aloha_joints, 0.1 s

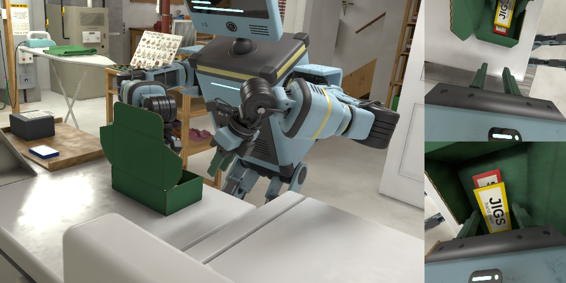R joints 115 1 -87 72 86 -91 -20, 531 52 35, -1 1 -100, 100 1 -1, 72. L joints 119 56 -78 96 111 -85 -48, 529 256 142, 0 -43 -90, -100 -3 1, 34. Torso joints 386. Base. Camera 1234 807 517, -73 -60 -33, -65 76 7
[2.071, 0.984, -1.363, 1.667, 1.932, -1.487, -0.831, 0.31, 2.001, 0.019, -1.520, 1.250, 1.501, -1.591, -0.354, 0.65, 0.386, 0.000, 0.000, 0.000]

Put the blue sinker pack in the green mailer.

[2.076, 0.983, -1.361, 1.668, 1.933, -1.490, -0.828, 0.31, 2.084, 0.044, -1.495, 1.274, 1.570, -1.642, -0.351, 0.65, 0.384, 0.000, 0.000, 0.000]
